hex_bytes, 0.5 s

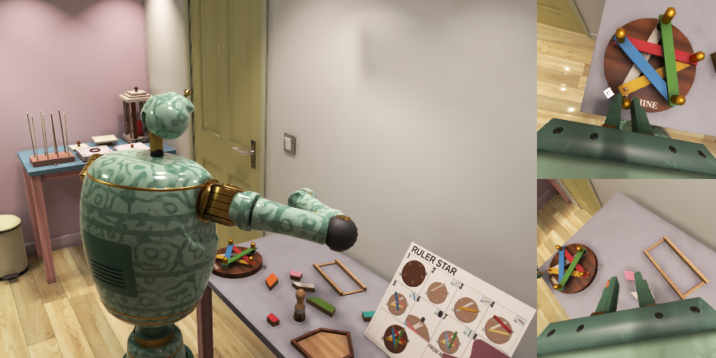R 121 762 1550, 2 81 59, 100 1 -4, 28. L -216 894 1676, 34 91 22, 55 0 -84, 17. Base. Camera 970, 1 34 94, 100 -2 0

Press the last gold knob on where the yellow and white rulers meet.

800800800800800800BF38CC7DA8EA800800800FFF800800800
